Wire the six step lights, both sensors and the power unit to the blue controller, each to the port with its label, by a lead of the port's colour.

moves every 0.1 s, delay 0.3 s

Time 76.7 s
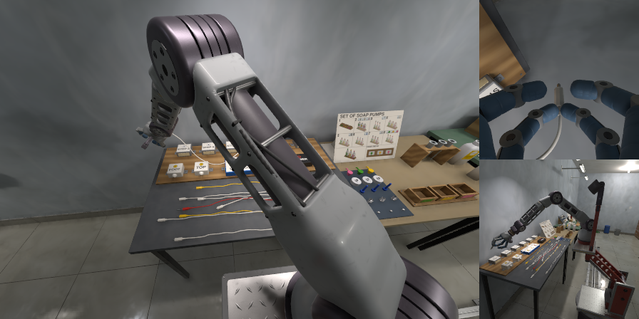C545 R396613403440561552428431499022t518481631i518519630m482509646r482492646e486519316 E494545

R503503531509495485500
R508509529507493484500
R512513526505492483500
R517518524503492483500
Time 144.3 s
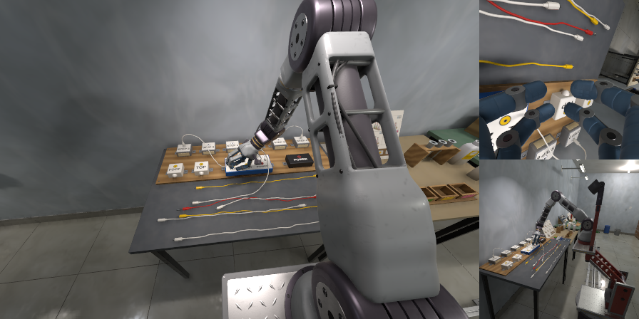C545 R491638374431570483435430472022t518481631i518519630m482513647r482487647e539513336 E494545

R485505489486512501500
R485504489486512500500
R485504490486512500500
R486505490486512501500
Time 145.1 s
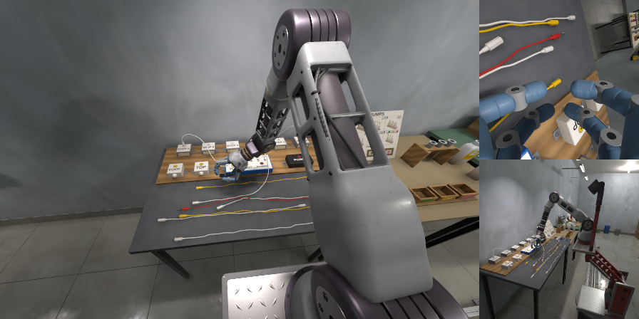C545 R477642363423561481436428528022t518481631i518519630m482513647r482487647e532517338 E494545

R488505491485512500500
R489505492486511500500
R489505492486511500500
R489505491485511499500
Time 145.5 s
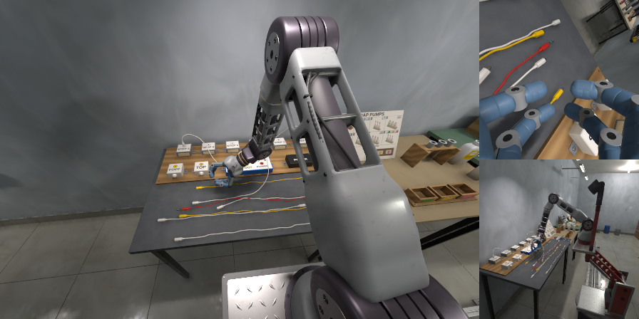C545 R471643359420557482443438553022t518481631i518519630m482513647r482487647e529519339 E494545

R490505491485511499500
R490506492485512500500
R490506492485512500500
R491506492486511499500
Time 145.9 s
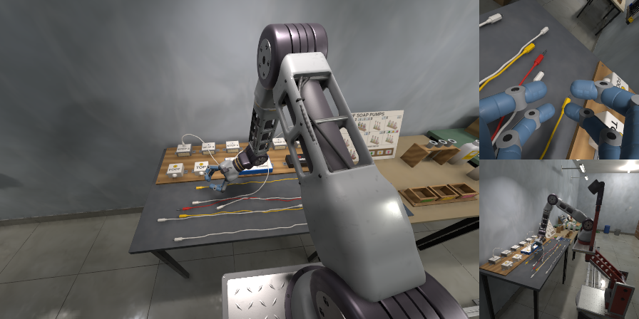C545 R466646356418555483453452575022t518481631i518519630m482513647r482487647e525521339 E494545

R492506492486511499500
R492506492485511499500
R492507492485511499500
R492511492486511499500
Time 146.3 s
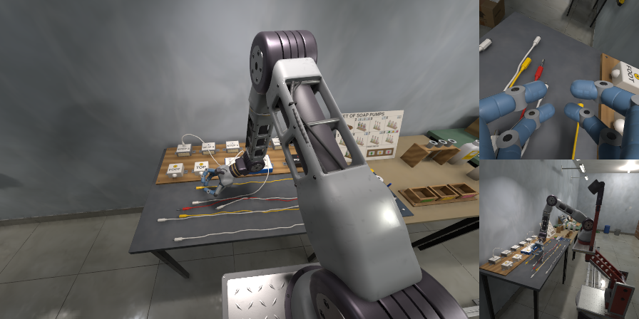C545 R462648352416552486467471590022t518481631i518519630m482513647r482487647e522524340 E494545

R493516492487510499500
R495520495490507500500
R498521497495504500500
R500514499
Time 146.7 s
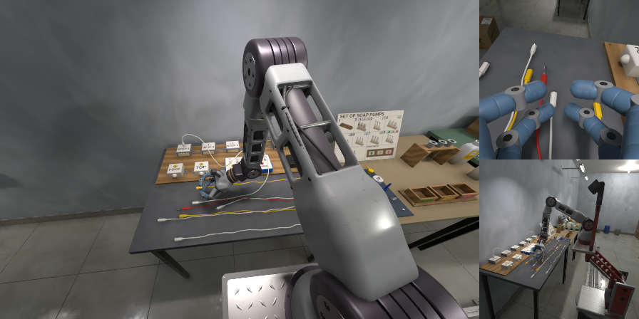C545 R459652349414551489483493598022t518481631i518519630m482513647r482487647e518528341 E494545

hold
R500500500500500500500
hold
R499501500
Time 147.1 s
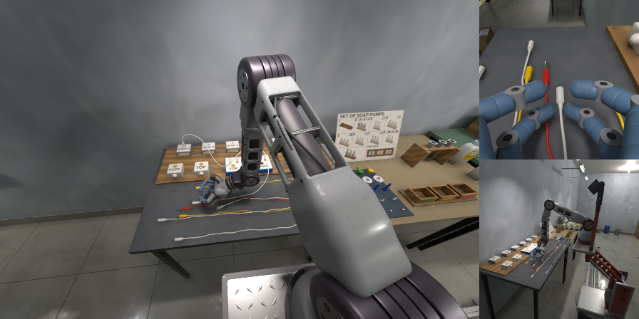C545 R458659348414550490488500599022t518481631i518519630m482513647r482487647e517534343 E494545

R496504500
R492508500500499500500
R490511500
R492513500
R495512500
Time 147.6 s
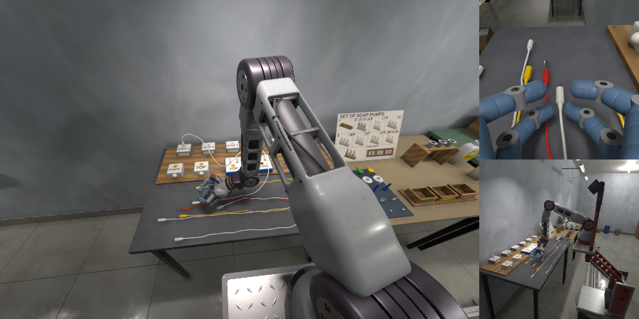C545 R457660347414550490488500599022t518481631i518519630m482513647r482487647e515536343 E494545

R497509500
R497506499
R497503500
R498500500
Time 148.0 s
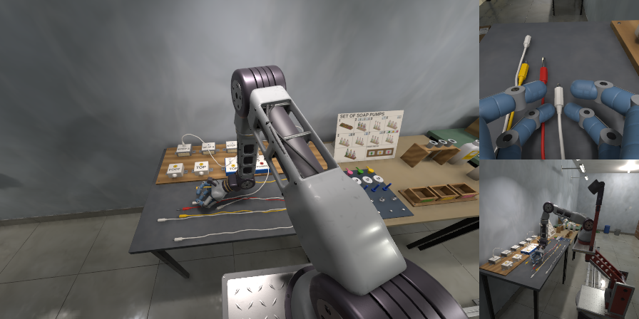C545 R454665348414550489487500599022t518481631i518519630m482513647r482487647e512541344 E494545

hold
hold
hold
Rm500495500r500505500
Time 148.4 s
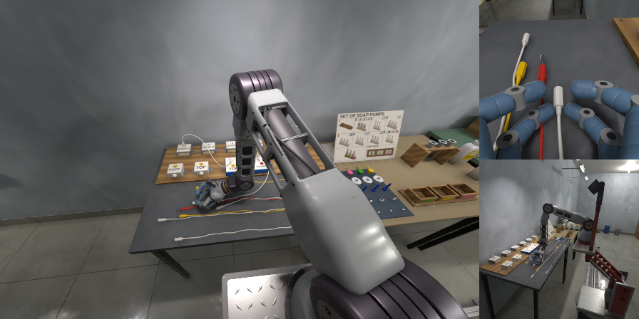C545 R453666347414550489487500599022t518481631i518519630m482513647r482487647e511541344 E494545

hold
hold
Rm500497499r500503499
Rm500495499r500505499
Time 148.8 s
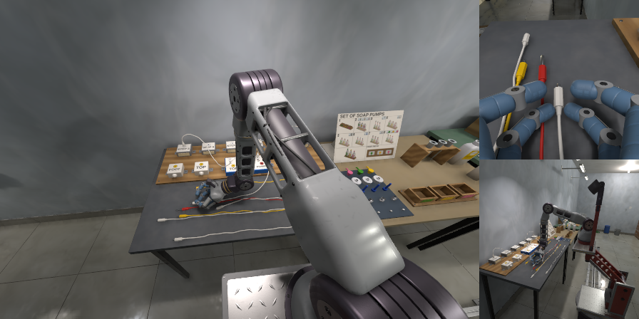C545 R453666347414550489487500599022t518481631i518519630m482511647r482489647e511541344 E494545

Rm500494498r500507498
Rm500492497r500509498
Rm500491496r500510497
Rm500490496r500510496
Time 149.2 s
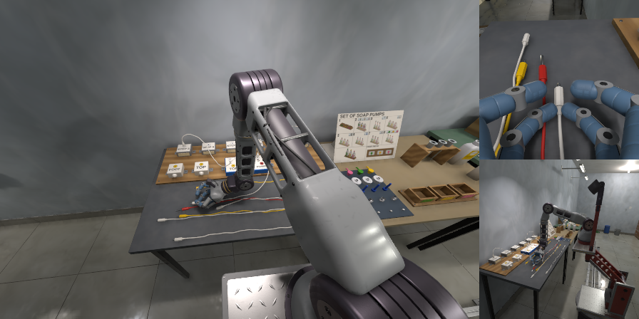C545 R453666347414550489487500599022t518481631i518519630m482509647r482490647e511541344 E494545

Rm500489495r500510495
hold
hold
Rm500487493r500512493
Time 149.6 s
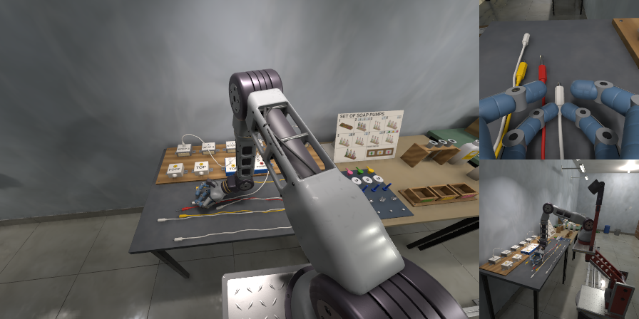C545 R453666347414550489487500599022t518481631i518519630m482509647r482492647e512541344 E494545

Rr500513493
Rm500487493
hold
Rr500512494
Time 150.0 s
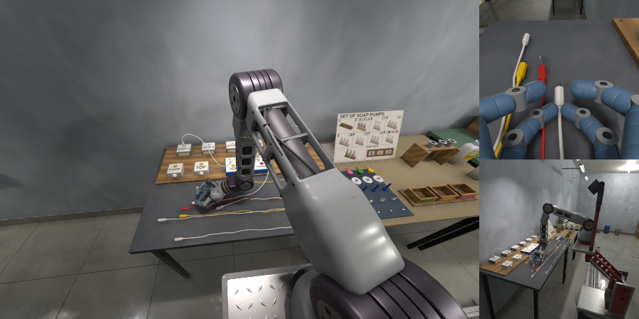C545 R453666347414550489487500599022t518481631i518519630m482508646r482491647e511541344 E494545

Rm500488494
hold
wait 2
R500494500
R500487500
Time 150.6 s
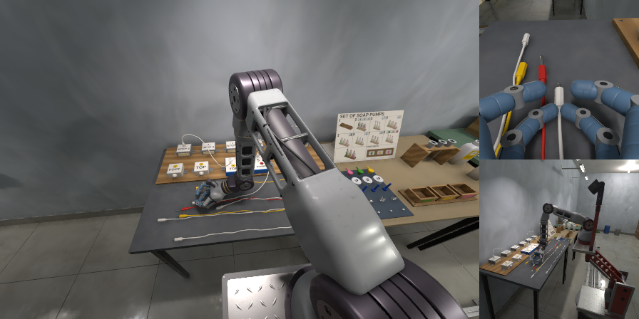C545 R453666347414550489487500599022t518481631i518519630m482508646r482491646e511541344 E494545

R500479500
R500476500
R500478500
R500484500499499500500
